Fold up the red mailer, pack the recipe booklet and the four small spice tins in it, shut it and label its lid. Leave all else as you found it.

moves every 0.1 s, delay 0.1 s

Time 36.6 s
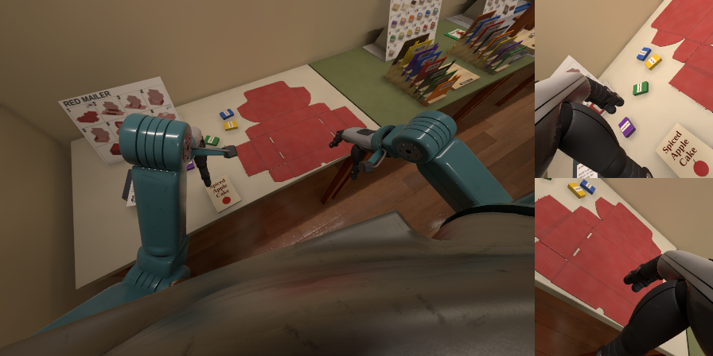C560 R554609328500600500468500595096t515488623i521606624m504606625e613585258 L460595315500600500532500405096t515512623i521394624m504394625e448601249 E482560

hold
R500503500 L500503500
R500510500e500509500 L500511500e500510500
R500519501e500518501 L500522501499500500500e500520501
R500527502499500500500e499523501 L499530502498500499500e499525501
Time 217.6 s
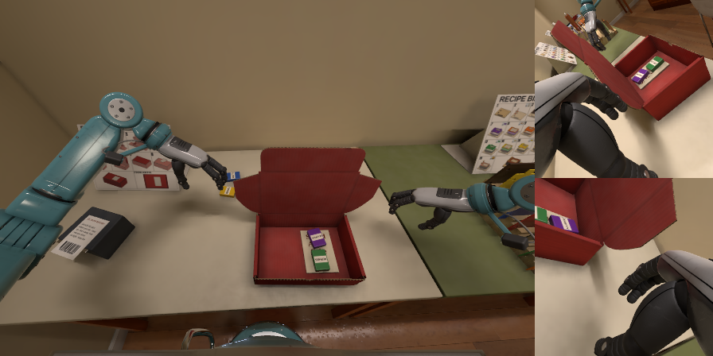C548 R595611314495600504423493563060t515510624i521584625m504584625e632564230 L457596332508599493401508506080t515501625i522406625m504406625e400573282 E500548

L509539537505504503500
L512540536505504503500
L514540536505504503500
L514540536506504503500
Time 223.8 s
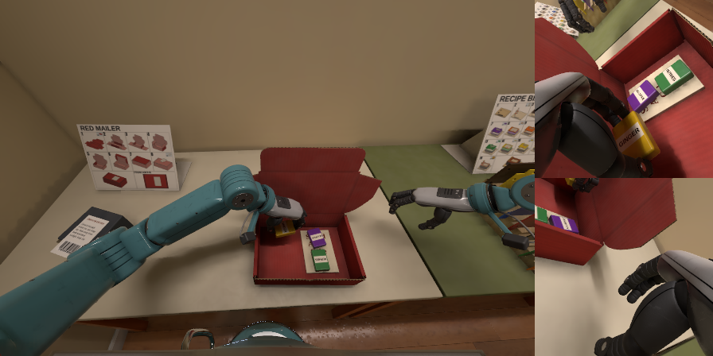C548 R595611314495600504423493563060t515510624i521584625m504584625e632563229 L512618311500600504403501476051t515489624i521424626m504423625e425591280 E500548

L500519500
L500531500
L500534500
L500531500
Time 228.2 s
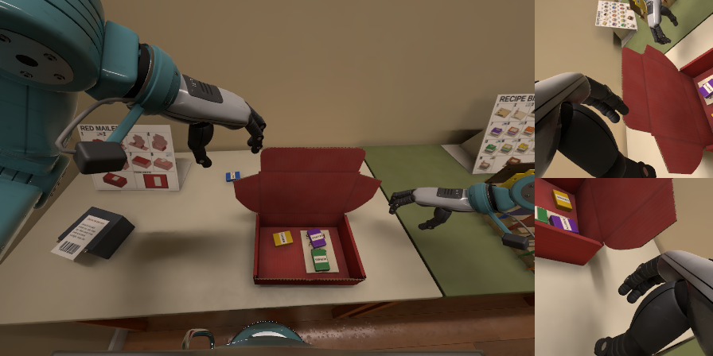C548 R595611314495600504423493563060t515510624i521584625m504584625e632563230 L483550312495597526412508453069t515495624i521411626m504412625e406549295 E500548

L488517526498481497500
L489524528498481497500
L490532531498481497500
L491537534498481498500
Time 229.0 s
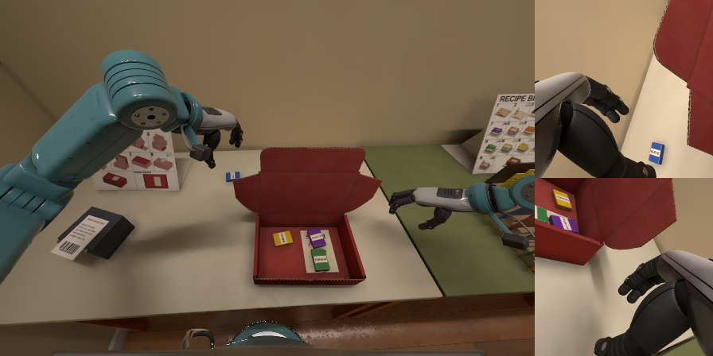C548 R595611314495600504423493563060t515510624i521584625m504584625e632563229 L473575338492599514451508413069t515495624i521411626m504412625e404563290 E500548

L493544536498482498500
L493545536498482498500e516522497
L492544537498481497500e518520498
L492544536499481497500e519516500
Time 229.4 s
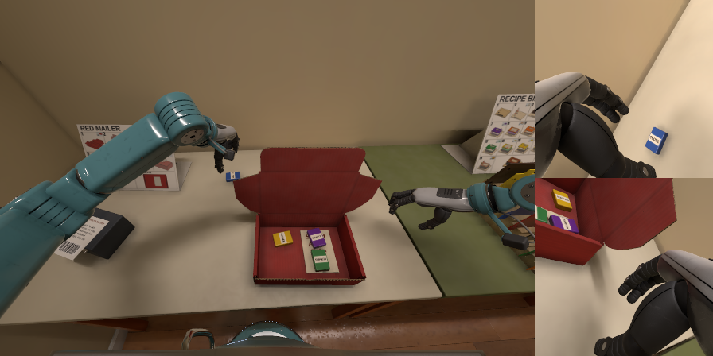C548 R595611314495600504423493563060t515510624i521584625m504584625e632563230 L470594353492599507476505403069t515495624i521411626m504412625e410572289 E500548

L492544536499482497500
L493544536498482497500
L493544537498482497500
L493543536499482498500
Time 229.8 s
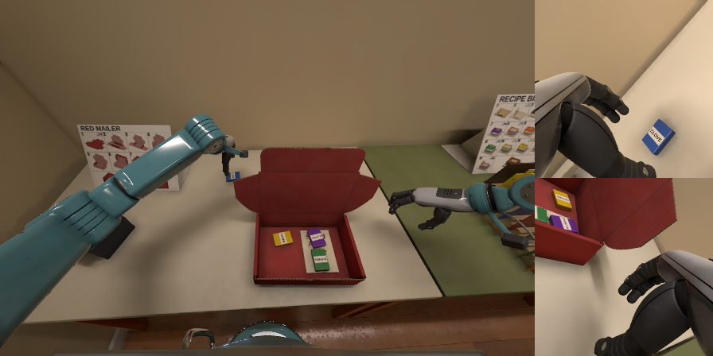C548 R595611314495600504423493563060t515510624i521584625m504584625e632563230 L467613368495600502503502400069t515495624i521411626m504412625e421576291 E500548

L495529524500488499500
L499512510500495499500
hold
hold
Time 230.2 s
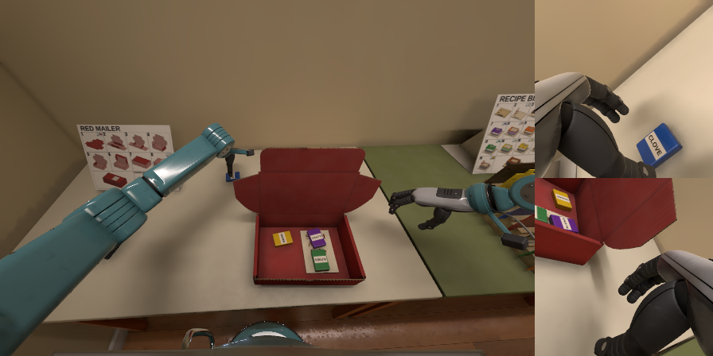C548 R595611314495600504423493563060t515510624i521584625m504584625e632563230 L465623376496600500518500402069t515495624i521411626m504412625e427576292 E500548

hold
L501514500
L501526499
L500529499
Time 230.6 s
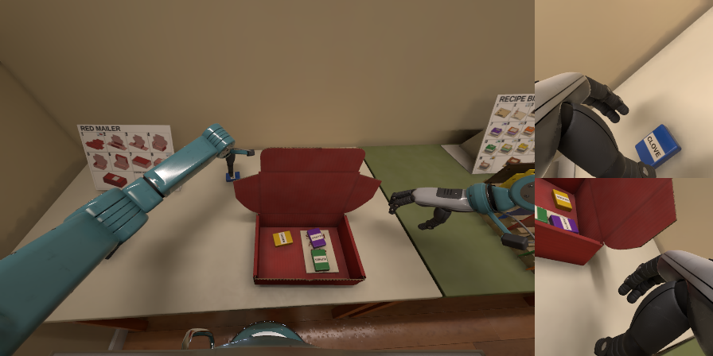C548 R595611314495600504423493563060t515510624i521584625m504584625e632564230 L465626376497600500518500402069t515495624i521411626m504412625e428578292 E500548

L500522500
L501518500
L500515500
L500509500
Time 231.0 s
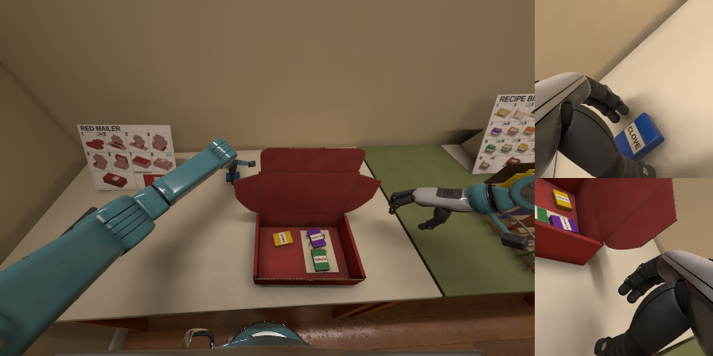C548 R595611314495600504423493563060t515510624i521584625m504584625e632564230 L465635376497600500518501402069t515495624i521411626m504412625e431580290 E500548

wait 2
L500500500
hold
Lt500494500i500504500m500506500
Lt500488500i500510500m500511500
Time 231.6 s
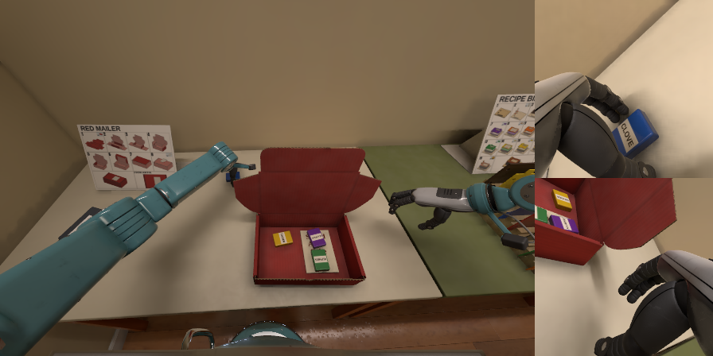C548 R595611314495600504423493563060t515510624i521584625m504584625e632564230 L465637376497600500518501402068t515495624i521411626m504412625e431581290 E500548

Lt500488500i500511500m500512500
Lt500489500i500511500m500512500
Lt500490500i500512500m500512500
Lt500491500i500513500m500512500
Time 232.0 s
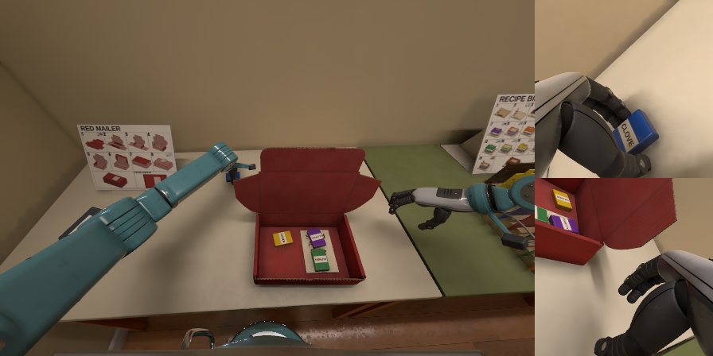C548 R595611314495600504423493563060t515510624i521584625m504584625e632564230 L465637376497600500518501402041t515482624i521424626m504427626e431581290 E500548

Lt500501500i500507500m500501500
Lt500495499i500501499m500501499
Lt501487497i499503498m500502498
Lt501483497i499506498m500504498
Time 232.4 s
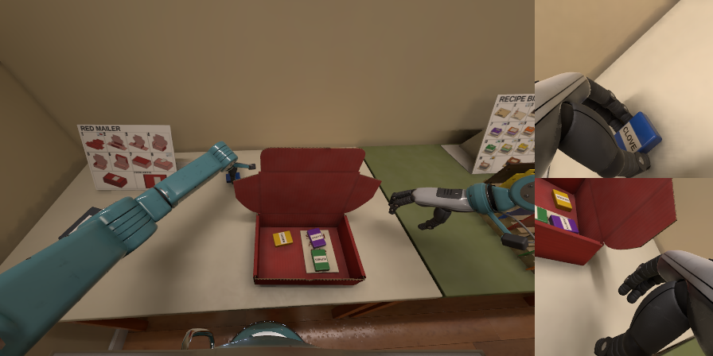C548 R595611314495600504423493563060t515510624i521584625m504584625e632564230 L465637376497600500518501402037t515481625i522430626m504430626e431581290 E500548

Lt501485497m500505498
Lt501484497i500511498m500508498
L500492500
L500478500e491493504
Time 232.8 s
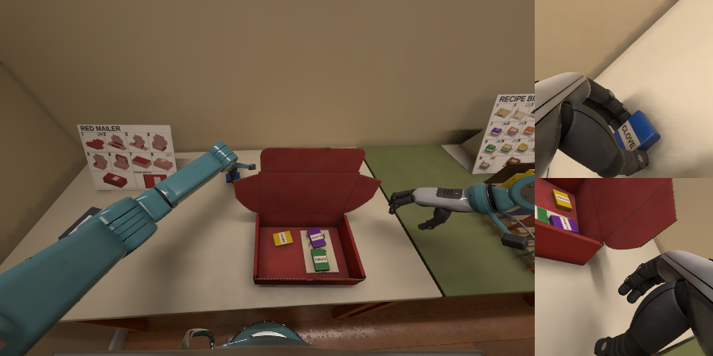C548 R595611314495600504423493563060t515510624i521584625m504584625e632564230 L465637376496600500518501402035t516479624i521429625m504430625e431581290 E500548

L501464496500503500500e484490504
L503457487500508500500e478492501
L507455478499512501500e475492498
L510457470498516501500
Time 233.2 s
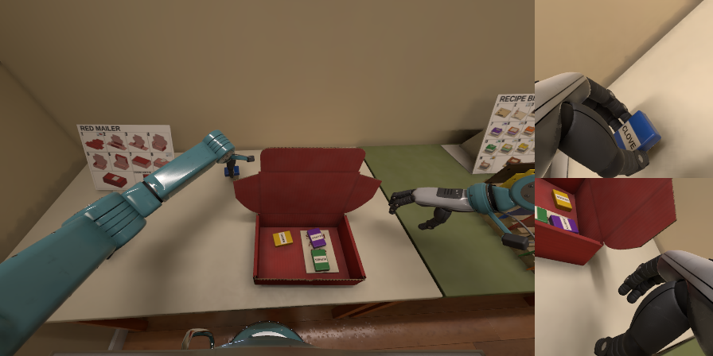C548 R595611314495600504423493563060t515510624i521584625m504584625e632563229 L466622372496600501511501401035t516480624i521430626m504430626e422577291 E500548

L511458466497519501500
L511459465497520501500
L511459465497520500500
L512460465497520500500
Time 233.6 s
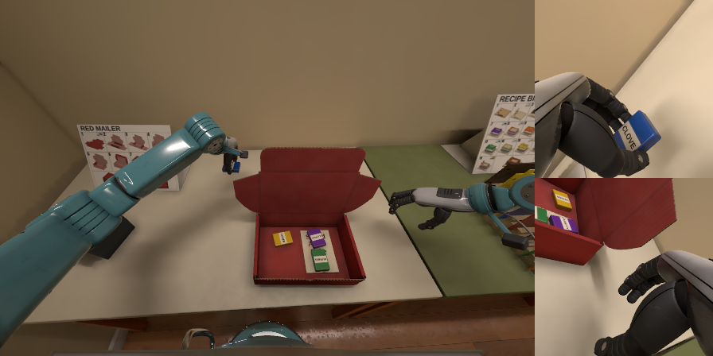C548 R595611314495600504423493563060t515510624i521584625m504584625e632564230 L471604358495600499484498401035t516480624i521430626m504430626e413573290 E500548

L512459465497520501500
L512459464497520501500
L511459465497520501500
L511460465497520501500e496481507
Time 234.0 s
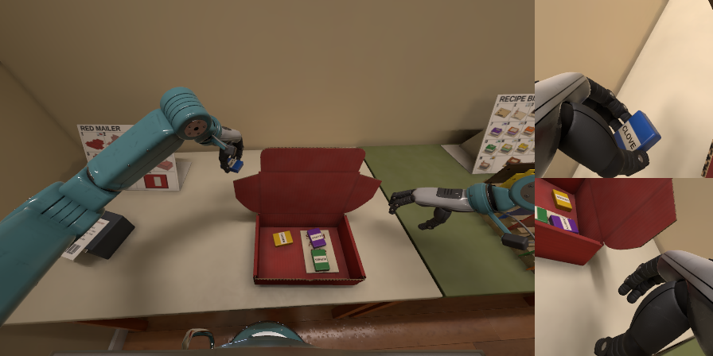C548 R595611314495600504423493563060t515510624i521584625m504584625e632564230 L476587343493600498457495410035t516480624i521430626m504430626e410568291 E500548

L512463465498520500500t500484497i499509498e499481508
L513468466497520500500
L514474468497520501500
L515481470497520501500
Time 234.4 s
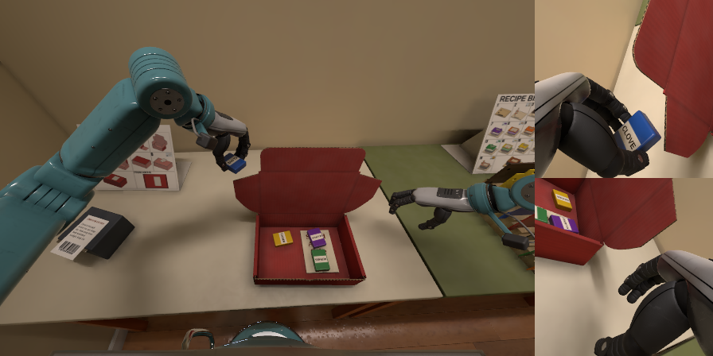C548 R595611314495600504423493563060t515510624i521584625m504584625e632563229 L480573329492600497433492426035t515480624i521430625m504430626e410561294 E500548

L518490469498520500500
L520499468499520499500
L523511467500519498500
L527525468500518497500
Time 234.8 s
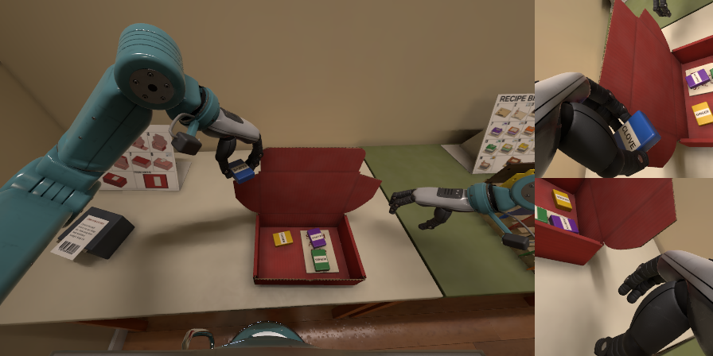C548 R595611314495600504423493563060t515510624i521584625m504584625e632563229 L488570315491600498415491449035t515480624i521430625m504430626e414562295 E500548

L528537471500516497500
L526543476501514497500
L524546479501513497500
L523548481501513497500
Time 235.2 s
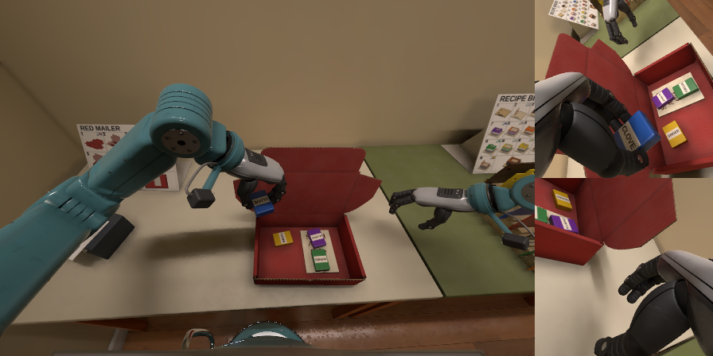C548 R595611314495600504423493563060t515510624i521584625m504584625e632563229 L499586304495600501405495469035t515480624i521430625m504430626e417574291 E500548

L524549481501513497500t500483496
L524548481501512497500
L520548484501510497500
L513548490501507498500
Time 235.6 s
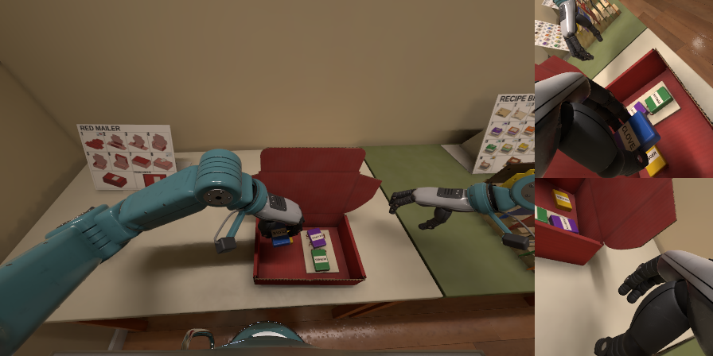C548 R595611314495600504423493563060t515510624i521584625m504584625e632563229 L510606296499600503401499487035t515480624i521430625m504430626e420585284 E500548

L507537494501504499500
L502518498500502499500
hold
L500500500
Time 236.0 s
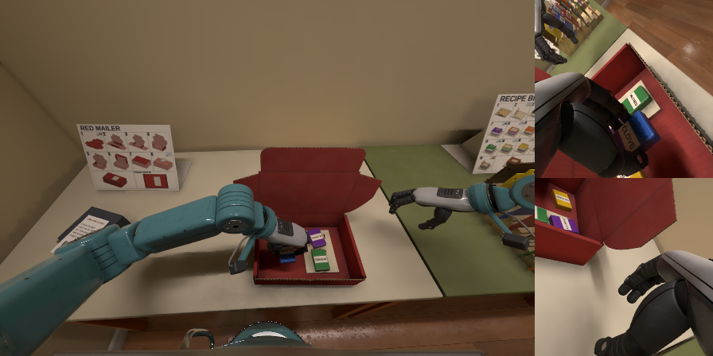C548 R595611314495600504423493563060t515510624i521584625m504584625e632563229 L512618294501600504400501492035t515480624i521430625m504430626e420589280 E500548

hold
L500502500
L500514500
L500528500
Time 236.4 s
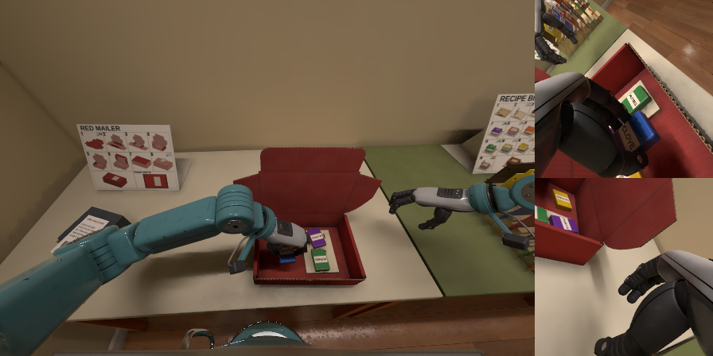C548 R595611314495600504423493563060t515510624i521584625m504584625e632563229 L513621294501600504400501492035t515480624i521430625m504430626e420590279 E500548

L500534500
L499533500
L499525500
L500516500
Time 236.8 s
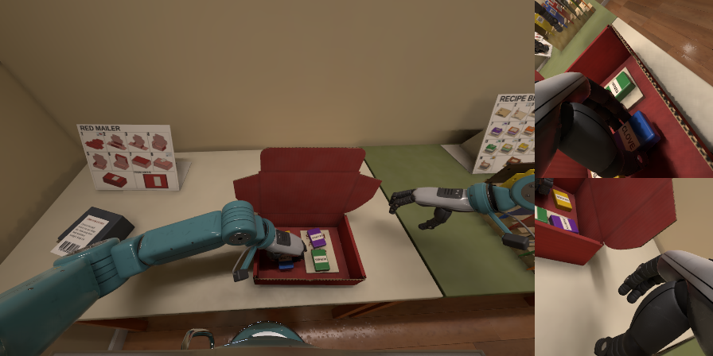C548 R595611314495600504423493563060t515510624i521584625m504584625e632563229 L512634294501600503400501492035t515480624i521430625m504430626e419594275 E500548

L500508500
hold
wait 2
Lt500492499i500505499m500504499
Lt499500500i500501500m500501500
